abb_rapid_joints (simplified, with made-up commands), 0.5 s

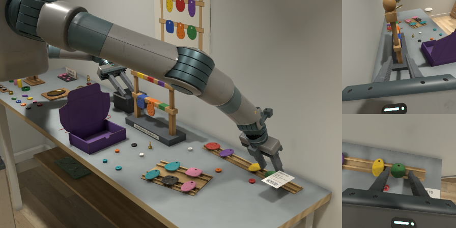R joints 69 56 -110 73 74 -22 -157, 701 -509 47, 50 7 -86, 13 -99 0, 60. L joints 25 48 -39 85 -66 62 -84, 564 230 127, 10 -86 -50, -99 -12 0, 42. Torso joints 875. Base. Camera -296 -1435 826, 50 77 -40, 83 -55 -2
T_ROB_R: MoveAbsJ [68.8,56.4,-109.6,72.6,74.5,-21.7,-156.9], v10, fine, tool0;
T_ROB_R: g_MoveTo 60.5;
T_ROB_L: MoveAbsJ [24.6,48.4,-38.8,85.4,-66.5,61.8,-83.5], v10, fine, tool0;
T_ROB_L: g_MoveTo 42.2;
Set_torso [875.2];
Set_base [0.0,0.0,0.0];

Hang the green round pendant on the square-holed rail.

T_ROB_R: MoveAbsJ [66.7,52.7,-109.3,66.7,79.3,-20.3,-162.0], v60, fine, tool0;
T_ROB_L: MoveAbsJ [24.5,48.4,-38.7,85.4,-66.5,61.7,-83.5], v10, fine, tool0;
Set_base [0.1,-0.1,0.0];
